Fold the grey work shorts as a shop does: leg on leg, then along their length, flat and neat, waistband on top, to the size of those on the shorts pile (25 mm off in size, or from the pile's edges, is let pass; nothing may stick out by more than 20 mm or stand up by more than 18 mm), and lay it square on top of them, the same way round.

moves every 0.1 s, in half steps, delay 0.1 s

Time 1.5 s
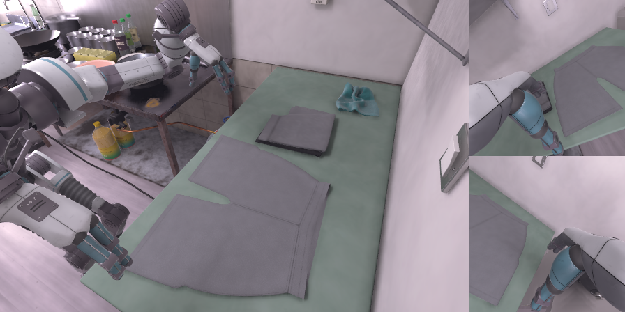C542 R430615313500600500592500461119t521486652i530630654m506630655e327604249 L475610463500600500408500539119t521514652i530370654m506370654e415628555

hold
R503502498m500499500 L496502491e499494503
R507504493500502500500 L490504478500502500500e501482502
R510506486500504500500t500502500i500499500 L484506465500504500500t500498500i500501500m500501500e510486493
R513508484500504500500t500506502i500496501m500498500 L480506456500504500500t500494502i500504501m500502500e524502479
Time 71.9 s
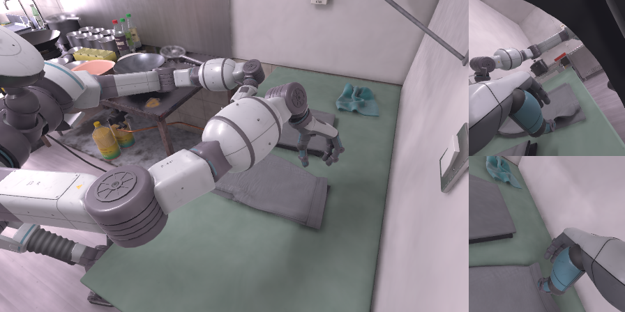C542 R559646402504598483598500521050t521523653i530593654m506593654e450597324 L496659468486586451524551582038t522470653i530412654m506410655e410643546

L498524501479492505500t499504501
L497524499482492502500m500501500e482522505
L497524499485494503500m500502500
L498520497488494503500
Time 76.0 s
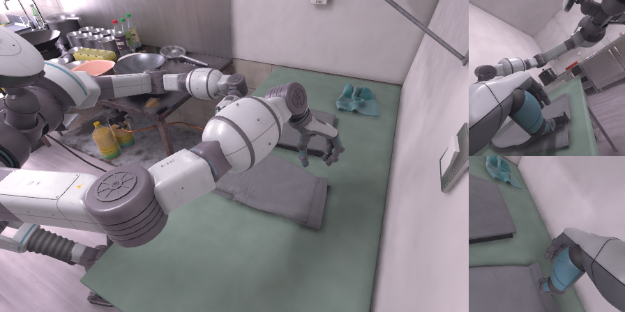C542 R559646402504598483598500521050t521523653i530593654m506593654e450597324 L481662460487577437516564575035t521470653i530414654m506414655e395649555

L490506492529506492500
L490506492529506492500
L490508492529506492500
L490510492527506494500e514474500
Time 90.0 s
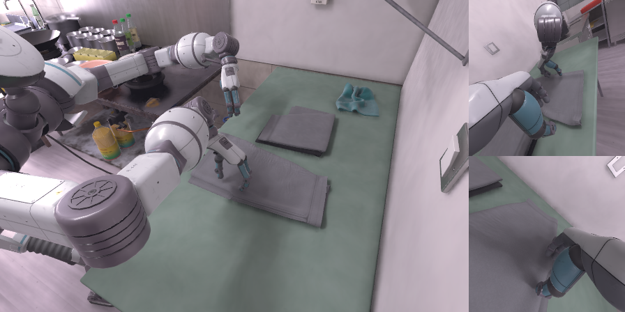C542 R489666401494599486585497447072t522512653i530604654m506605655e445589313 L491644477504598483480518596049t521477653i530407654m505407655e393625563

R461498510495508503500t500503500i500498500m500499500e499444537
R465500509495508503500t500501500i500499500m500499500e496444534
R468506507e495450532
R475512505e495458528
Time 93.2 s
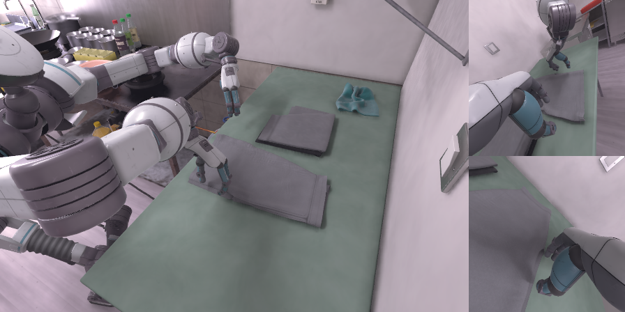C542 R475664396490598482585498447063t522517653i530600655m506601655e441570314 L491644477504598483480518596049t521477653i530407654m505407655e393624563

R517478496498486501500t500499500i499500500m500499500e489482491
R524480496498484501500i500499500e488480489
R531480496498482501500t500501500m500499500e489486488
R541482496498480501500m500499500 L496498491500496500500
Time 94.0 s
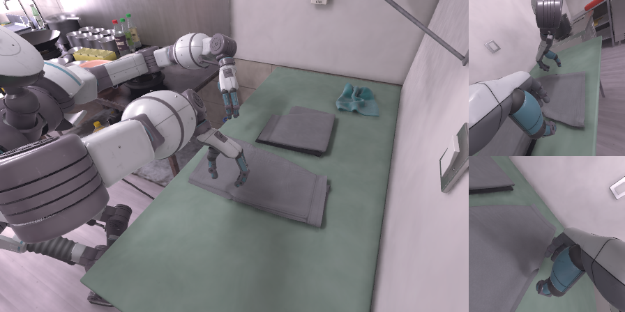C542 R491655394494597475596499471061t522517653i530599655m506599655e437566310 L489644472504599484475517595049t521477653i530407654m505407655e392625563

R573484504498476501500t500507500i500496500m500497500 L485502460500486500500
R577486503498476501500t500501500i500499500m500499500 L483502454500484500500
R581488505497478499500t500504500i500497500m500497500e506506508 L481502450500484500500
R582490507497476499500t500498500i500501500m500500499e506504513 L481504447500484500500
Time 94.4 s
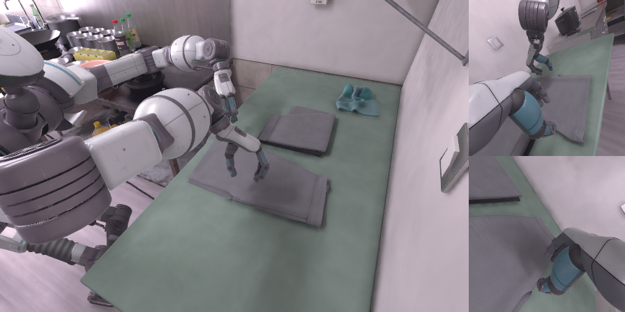C542 R507652395497596472599499487056t522521653i530596655m506597655e438567311 L486644463506599485464516592049t521477653i530407654m505407655e392624563

R583492509497476499500i500499500m500499500 L480504446500482500500
R582494507497476499500 L479506441500482500500
R579496509497476499500t499500500 L478504440499480498500
R574498510497476499500t500501500 L480508439499480498500e515496490
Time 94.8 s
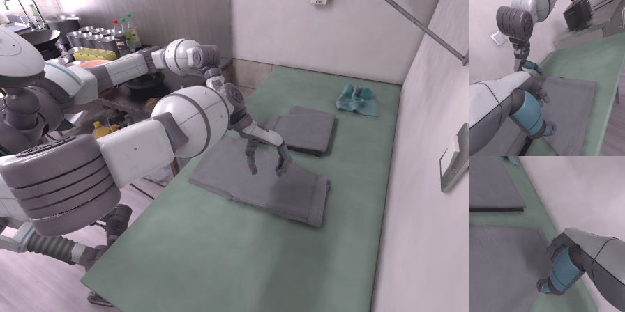C542 R521650397500595470600500502056t521520653i530596655m506596655e440568313 L482646453507599486454516588049t521477653i530407654m505407655e393625563

R570500510499476498500 L481508440500480500500
R566504511499476498500m500499500 L480508439500480500500
R563508510499478498500 L480510439500478500500
R561508512499478498500i500499500 L483512439500480500500
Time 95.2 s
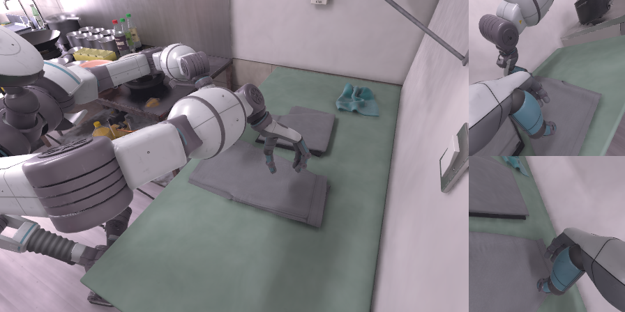C542 R538650399506595468598501520055t521521653i530596655m506595655e443573318 L478647439509599488440515578049t521477653i530407654m505407655e398625559

R558510514498478497500t500501500m500499500 L482514442500482500500
R556514515498478497500 L483520444500484500500
R555516516499480498500i500499500 L484524445500484500500e537514470
R553518514499482498500 L486528447500484500500e537512470
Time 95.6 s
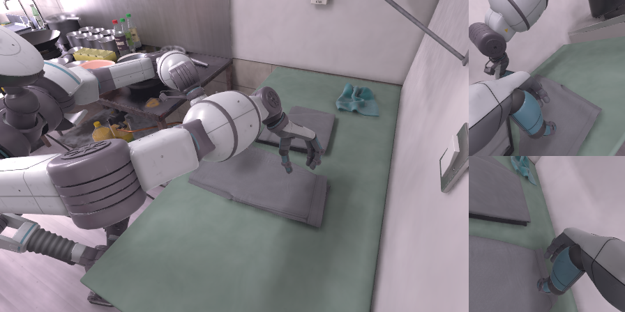C542 R548652401511594468594500533053t521521653i530595655m506595655e445577321 L475651428510599489432515572049t521477653i530407654m505407655e404627555

R551518514499482498500 L487530449500484500500
R546518514499482498500 L489530452500486500500
R543516514499484498500 L488532455500488500500
R541516513499484498500t500501500i500499500m500499500 L490530461502488499500
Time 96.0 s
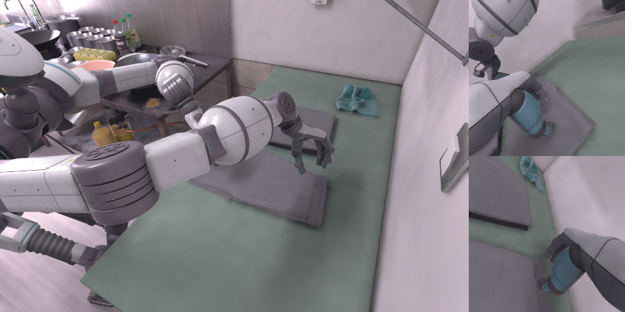C542 R559655404515594468590500544053t521521653i530594655m506595655e448583327 L473657418511599490424515564049t521477653i530407654m505407655e412631548

R536518514499486498500 L492530464503488501500
R534516511498488497500 L495526467501490502500
R531516510499488498500 L494524470500492500500
R527512511499490498500t500501500 L495522475500492500500
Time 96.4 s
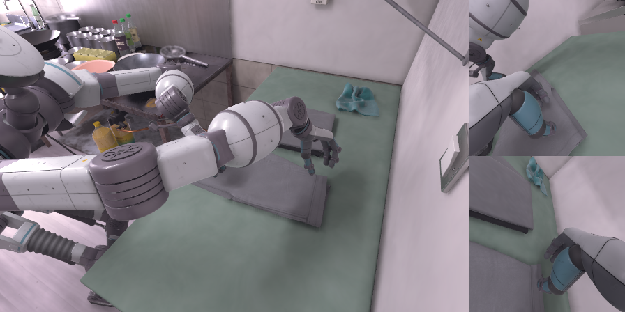C542 R567659407519593468584501554051t521522653i530593655m506594655e451590334 L471663410511599492419514557049t521477653i530407654m505407655e419637540

R523510509501492497500 L494518480500492500500
L497510488
R506502501
hold
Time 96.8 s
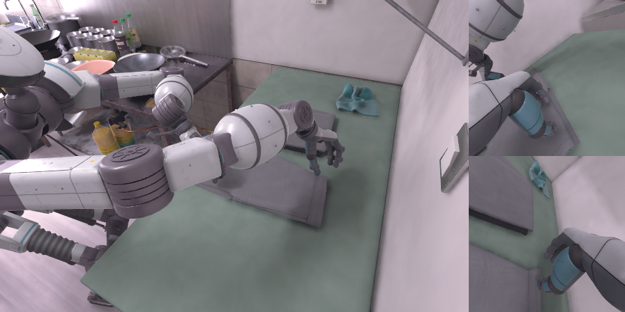C542 R570660408521593469582500557050t522523653i530593655m506594655e451592336 L471666407511599492417514554049t521477653i530407654m505407655e421640537

hold
R499504498499500503500 L500504500
R499510496498502504500 L500506500
R499514496497502507500 L499508498
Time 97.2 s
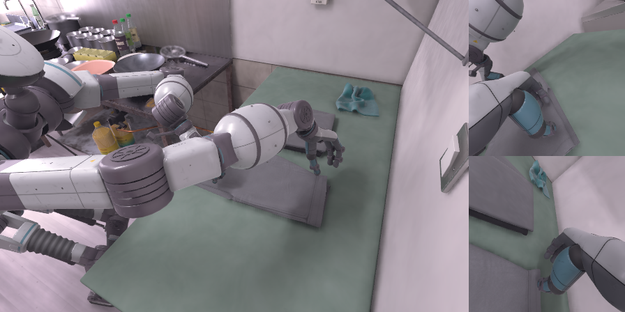C542 R570661408520593469583501557050t522523653i530593655m506594655e452593336 L471666407512599492417514554049t521477653i530407654m505407655e421640537

R499516496497504507500 L499510498
R499518496497506507500 L499512498
R501522494497506507500 L499512498e498500501
R501522494497506509500 L501512497
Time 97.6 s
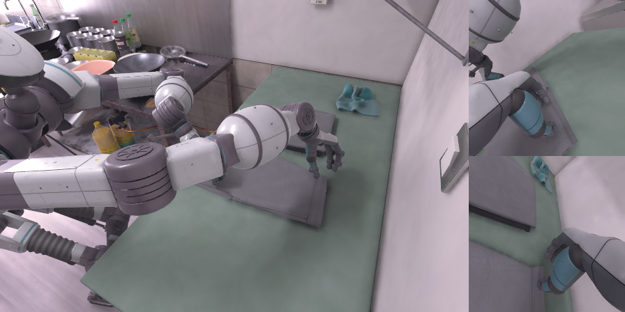C542 R570665407514593467584506553050t522523653i530593655m506594655e452595340 L470668407511599492417514554049t521477653i530407654m505407655e420641537

R500520493497504509500 L501512497
R499518496497504509500 L499512498
R500518493497504507500 L499510498
R499516498499504506500 L499508498
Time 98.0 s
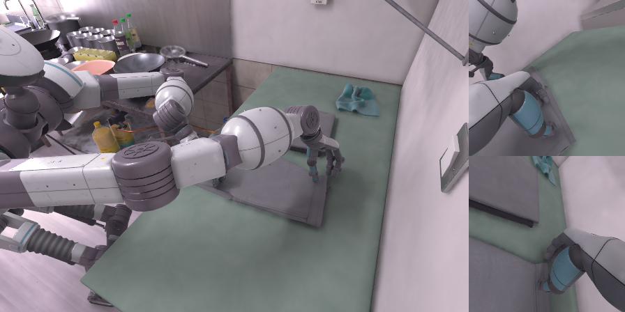C542 R569669406507593464585513551050t522523653i530593655m506594655e453598344 L470670406512599492417514554049t521477653i530407654m505407655e420642537

R499512496498504504500 L500508500
L500508500
hold
hold
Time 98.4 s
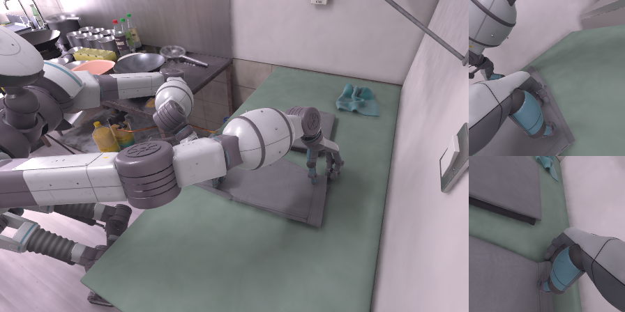C542 R569670405505593463586515549050t522523653i530593655m506594655e453599346 L470671406511599493417513554049t521477653i530407654m505407655e420642537

Rt500503500i500497500m500497500
R502502499t500504500i500498500m500499500 Lt501501501
Rt500501500i500499500m500499500 Lt502501501
Rt500501500i500499500m500499500 Lt502502501
Rt500504499i500496499m500497499
R500502500t500503500i500497500m500497500 Lt502502500
Rt500502500i500499500m500499500
Rt500505499i500498500m500499500
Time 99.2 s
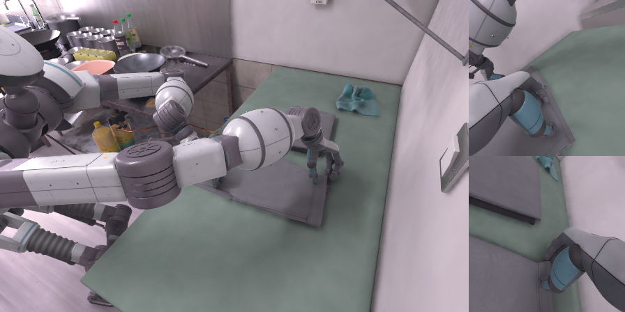C542 R569670405505593463586514549039t522530653i530588654m506589654e453599345 L470671406511599493417513554049t521477653i530407654m505407655e420642537

Rt500501500m500498500 Lt502502500
Rt500502500m500499500
Rt500498500i500500501
Rt500501500i500500501
Rt500505500i500497500m500498500
Rt500502500m500497500
R499502498m500499500
Rt500504499i500495499m500498499
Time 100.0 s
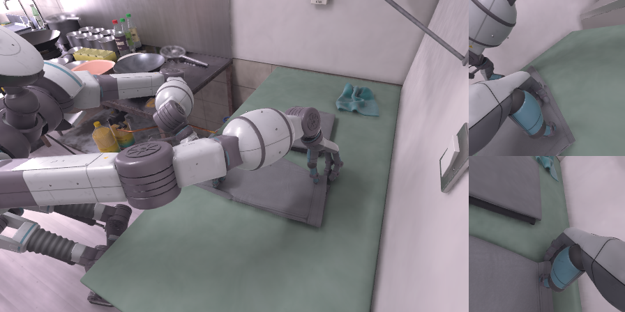C542 R569670405505593463586514549033t522533653i530585654m506587654e453599345 L470671406511599493417513554049t521477653i530407654m505407655e420642537

Rt500501500i500498500m500498500
Rt500502500i500498500m500496500 Lt503502501
hold
Rm500501500
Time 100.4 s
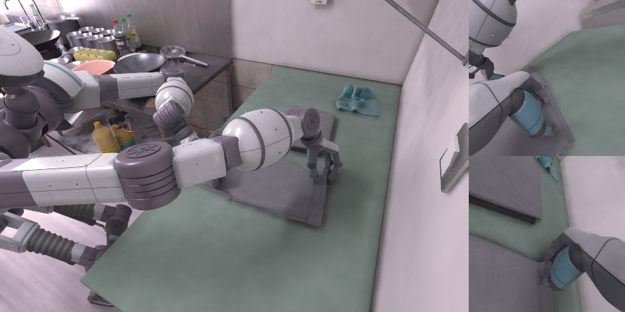C542 R569670405505593463586514549029t522534653i530582654m506584654e453599345 L470671406511599493417513554049t521477653i530407654m505407655e420642537

R500502500t500505500i500497500m499500500
Rt499501500i500499500m500498500 Lt502503501
Rt500501500m500498500
Rt500505499i500496499m500496499
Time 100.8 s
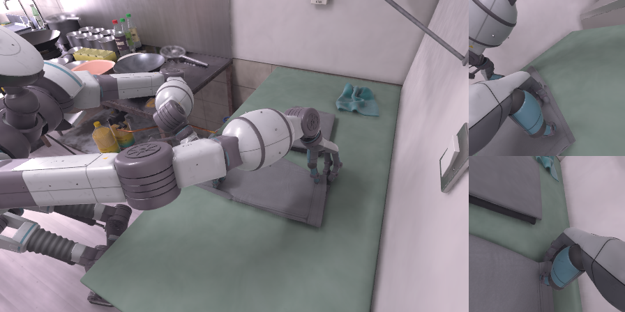C542 R569671405505593463586514549024t522536653i530580654m506582654e453599345 L470671406511599493417513554049t521477654i530407654m505407655e420642537

Rt501510498i500493499m500496499
hold
R499502498t500507498i500496499m500497500 Lt503503500
Rt500504499i500497499m500497500
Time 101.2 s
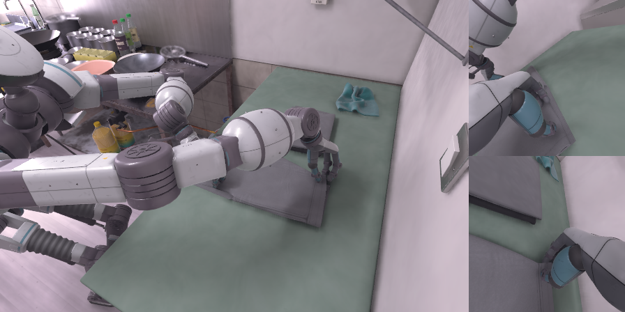C542 R569671405505593463586514549011t522545651i529574653m506578653e453599345 L470671406511599493417513554049t521477654i530407654m505407655e420642537

Ri500497499
Rt500502500
Rt500502500i500498500m500498500
R501502502t500502500 Lt502503500
Rt500502500i500498500m500498500
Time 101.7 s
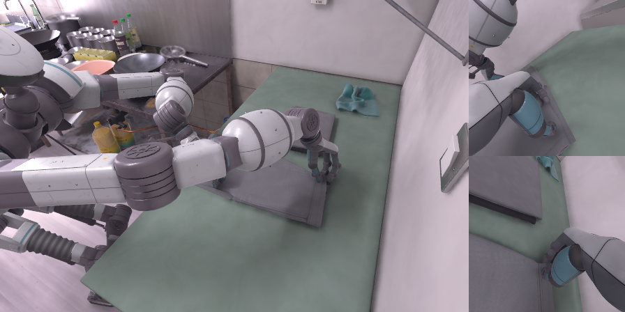C542 R569671405505593463586514549005t522548651i529571653m506575653e453599344 L470671406511599493417513554049t521477653i530407654m505407655e420642537

Rt500503500i500497500m500498500
hold
Rt500504499i500497500m500498500
Rt500505499i500496499m500497500
hold
Ri500496499
Rt500506499i500495499m500498500
Rt500506498
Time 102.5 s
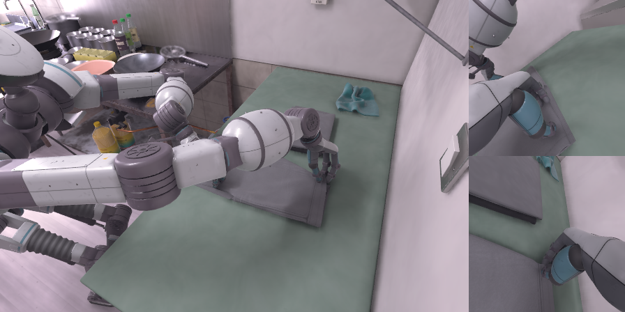C542 R569671405505593463586514549000t522549652i530570654m506570654e453599345 L470671406511599493417513554050t521477653i530407654m505407655e420642537

Ri500494498m500498499
Rt500507498m500498499
R502500499
R502500496
R503498493 Lt502503501
R503498493
R502496492i500493498
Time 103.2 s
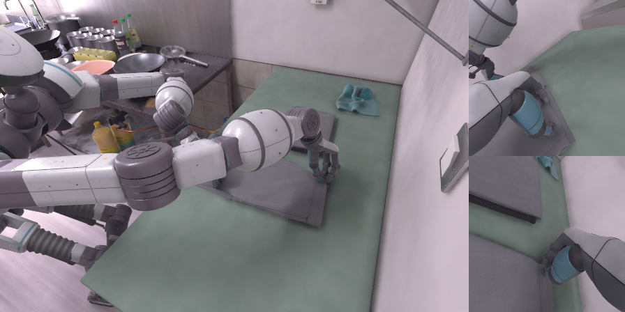C542 R569670404505593463586514549000t522550652i530570654m506569653e453599344 L470671406511599493417513554050t521477653i530407654m505407655e420642537

R502498489
R504498488
R502500489m500499500
R501500487
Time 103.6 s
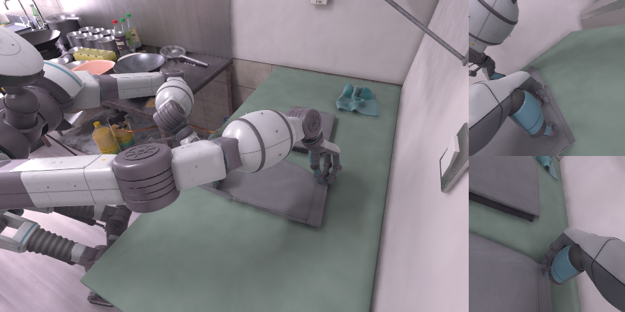C542 R569670402505593463586514549000t522549652i530569654m506568653e453598343 L470671406511599493417513554049t521477653i530407654m505407655e420642537

R503500486
R503500486t500507498i499493498m500499500
R503502486
R501502487
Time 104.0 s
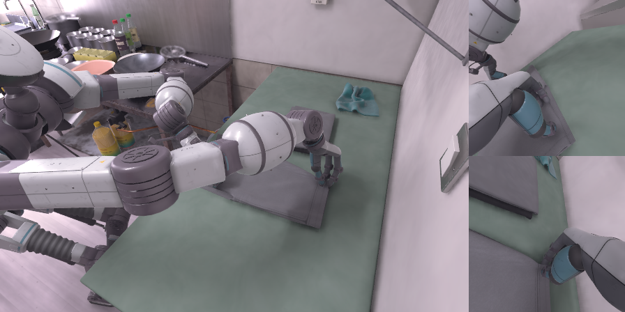C542 R569670400505593463586514549000t522549652i530569654m506568653e453598341 L470671406511599493417513554049t521477653i530407654m505407655e420642537

R501500487t501508498m500499500
R500500490
R502500492t501509497
R501502494i500492497m500498499
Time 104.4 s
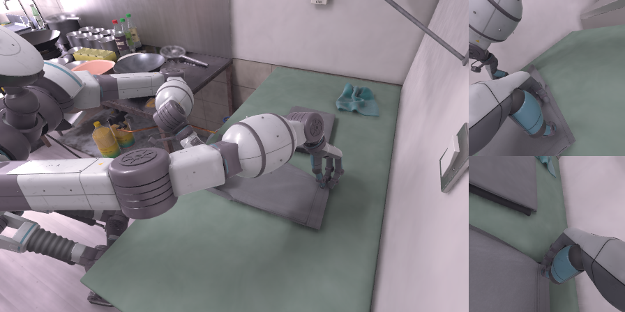C542 R570670397505593463586514549000t522549652i530569654m506567653e452598339 L470671406511599493417513554049t521477653i530407654m505407655e420642537

hold
R502502499
hold
hold
hold
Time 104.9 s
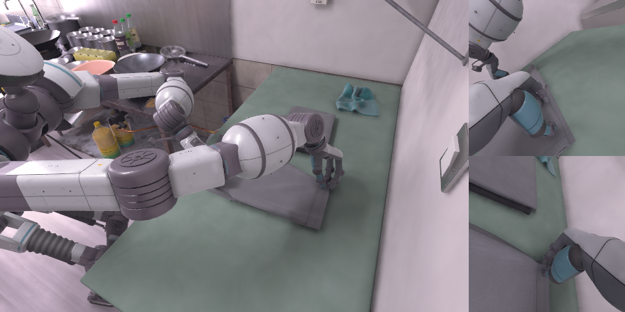C542 R570670397505593463586514549000t522549652i530569654m506566653e452598339 L470671406511599493417513554049t521477653i530407654m505407655e420642537

R498502501 Lt502503500
R498502504
R496504505
R496504505
hold
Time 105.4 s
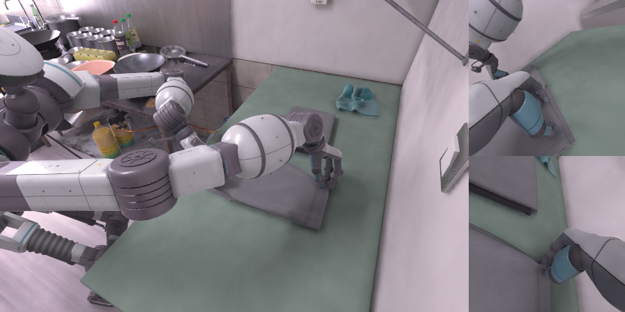C542 R569670397505593463586514549000t522549652i530569654m506566653e452598338 L470671406511599493417513554050t521477653i530407654m505407655e420642537

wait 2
R501500502t500508498i499493498
R502498503t500503499i499497499m500502501 Lt502503501
R501498504t500495501i500503500m500507502
R501498504i500502500m500505502 L500506500
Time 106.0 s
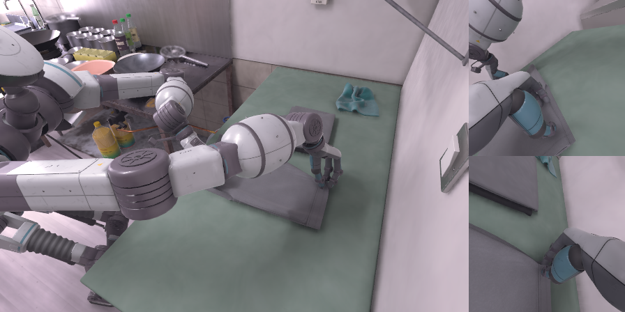C542 R569670398505593463586514549000t522549652i530569655m506566653e452598339 L470671406511599493417513554050t521477653i530407654m505407655e420642537

R503498505t500492501i500505500m500507501 L500498500
R503496505t500496500i500502500m500502500 L500488500m500499500
R503496505t500495500i500504500m500504500 L501480502
R502494503t500499500i500501500m500501500 L501472504t501502500i500499500
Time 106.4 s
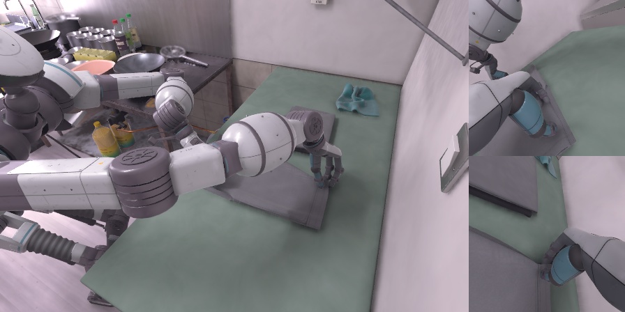C542 R569669399505593463586515549011t521542653i530573654m506574654e453598340 L471669406511599492417513554052t523479654i530407654m505407655e421641537

R506492508502500499500t500496500i500504500m500504500 L503468505t499500500
R509486513503502498500t500499500i500502500m500502500 L503468505t498499499m500499500
R513484515505502497500t500495500i500505500m500505500 L506474505
R512482514507504495500t500499500i500501500m500501500 L507478507i500499500e501480509
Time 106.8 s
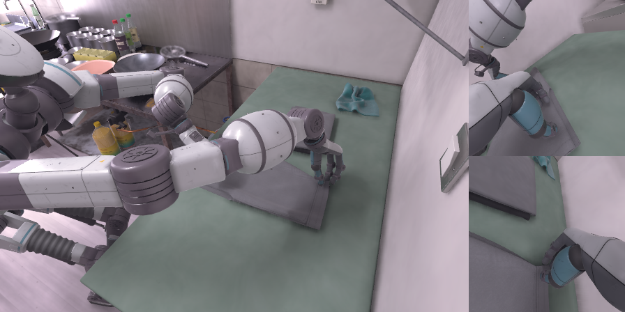C542 R570667401506593464586513549017t521540653i530576654m506577654e453598342 L471664407512599492417514554053t522480654i530406654m505406655e421639537

R507482507507506495500t500495500i500504500m500504500 L511480512498502504500
R501480502508508497500t500498500i500501500m500501500 L514480517
R498480494509510499500t500495500i500505500m500505500e498482487 L519482524496502505500
R496480491509512499500t500499500i500501500m500501500 L522484529496502505500m500499500
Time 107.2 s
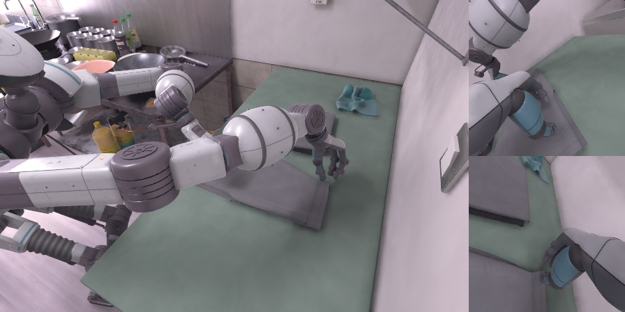C542 R572664403507595469588509546024t521536653i530580654m506580654e453597342 L473659410510599491417513555053t521479653i530405654m505405655e421635539

R494480485509514499500t500496500i500504500m500504500 L528484534496502505500
R490480482512514499500t500499500i500501500m500501500 L533484538496502505500t500501500i500499500
R490480478513514501500t500495500i500505500m500505500 L539486543496502505500
R488478475513516501500t500499500i500501500m500501500 L542488547496504505500m500499500
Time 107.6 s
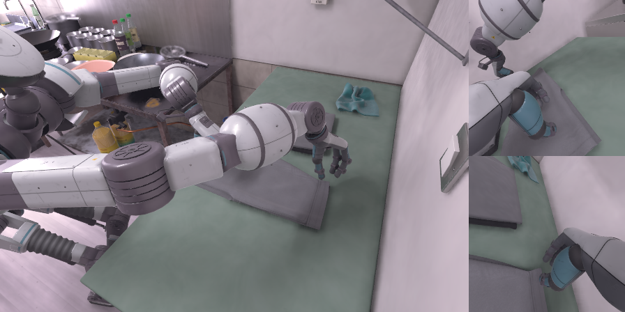C542 R570659400504597476593505537030t521533653i530583654m506583654e451592335 L479656417506599488418512556054t521479653i530405654m505405655e416632545

R485480471513516501500t500496500i500504500m500504500 L544488547496504505500
R483482468513518498500t500499500i500501500m500501500 L547486551496502505500t500501500i500499500e480484521
R485486467514518500500t500495500i500505500m500505500 L549490547496502505500
R484486465514518500500t500498500i500501500m500501500 L549492547496502505500t500501500
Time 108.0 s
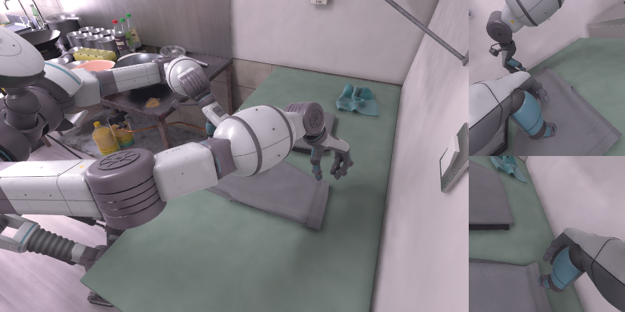C542 R568656395503599483596502528036t521530653i530586654m506587654e450589327 L487653426502599486419510558055t521480653i530404654m505404655e413631548

R486492466514518500500t500495500i500504500m500504500 L548494542496502505500
R487496467513518501500t501499500i500501500m500501500 L549494539496502505500t500501500i500499500m500499499
R487500467512518499500t501495500i500505500m500505500 L547496531495502503500
R486500469511520498500t500499500i500501500m500501500 L545500523495502503500t500501500m500499500
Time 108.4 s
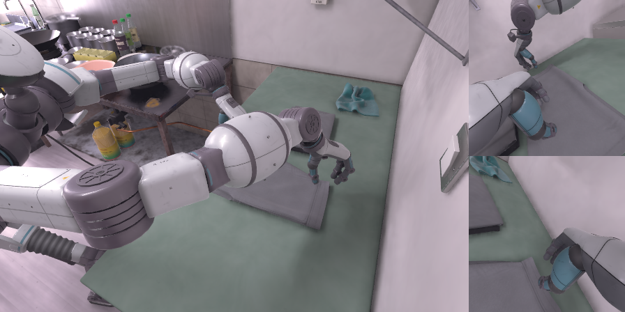C542 R565654388501600493599500515043t521526653i530590654m506590655e447588318 L496652435498598483419509559056t521480653i530404654m505404655e411630549

R486500469511520498500t500496500i500504500m500504500 L543500517498500504500
R486500469512520499500t500499500i500501500m500501500 L542500512499498503500t500501500i500499500m500499500e517496486
R487502467512520499500t500495500i500504500m500504500 L544500508501496502500e519494485
R487504467511520498500t500499500i500501500m500501500 L545500506501496502500e520496484
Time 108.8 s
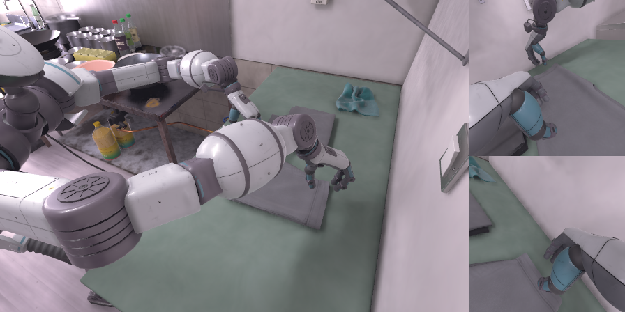C542 R562654382502600501600498501050t521523653i530593655m506593655e444587310 L505651439495598481420508559058t521481653i530403654m505403654e413630547

R489504469511518498500t500495500i500504500m500504500 L547500505e523500480
R487504470509518499500t500499500i500501500m500501500 L547502502498496501500e525502476
R488502472509516499500t500497500i500503500m500503500 L546500500e523500477
R486504473509516499500t500499500i500501500m500501500 L545500498501496502500t500501500i499499500m501499500
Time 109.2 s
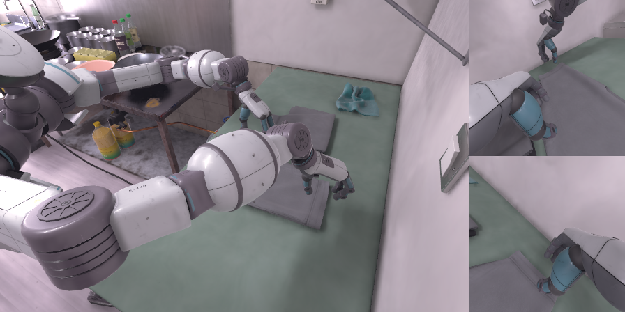C542 R559655376504600508599497487056t521520653i530596655m505596655e441586303 L515651440494598480418507557059t521482653i530402654m505402654e418630543

R488506472509516499500t500498500i500502500m500502500 L544500497
R489506473509514499500 L543500495500498500500
R491508477506512498500 L540500495500498500500
R491508480506512498500t500499500i500501500m500501500 L537500494500498500500t500501500
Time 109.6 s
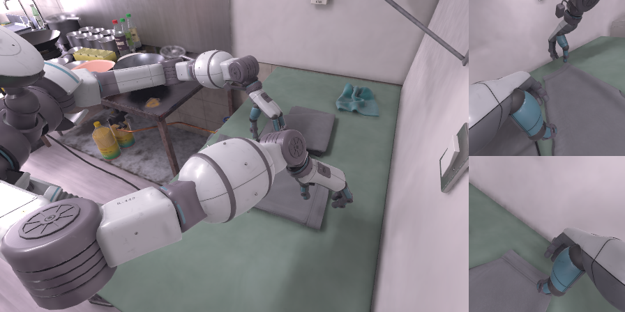C542 R557656371507599514597497476059t521518653i530598655m505598655e438587297 L524652439494598480417506555060t521482653i529402654m506401654e423630538

R490506482504512499500 L532500493500498500500
R491506480504510499500 L530502494
R492506484504508499500e490494485 L527500494500498500500
R494506487504508499500 L523500494
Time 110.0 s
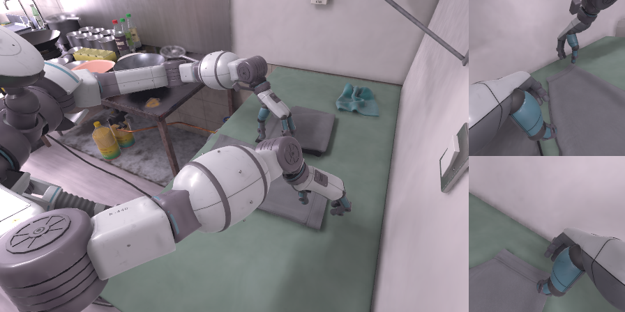C542 R555657366509598517595497467061t521518653i530598655m505599655e435587292 L531652438493598480416505554061t521483653i529402654m506401654e428630532

R498502494 L514498495
hold
R500500500
hold
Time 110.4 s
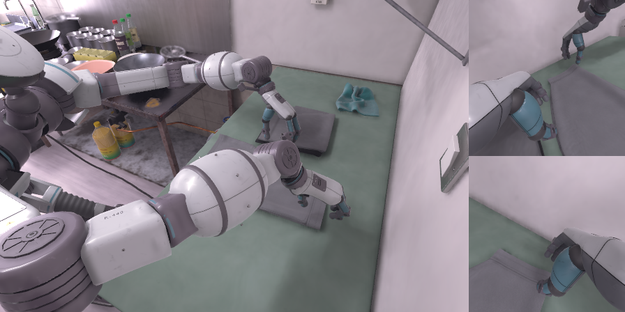C542 R555658365510598518594497465061t521518653i530598655m505599655e435587292 L534651437493598480416505554061t521483653i529402654m506401654e430630530

L502502499
R500502500 L512502489e509494489
R500506500 L525500480500498500500e519490478
R502508499 L535500469500496500500
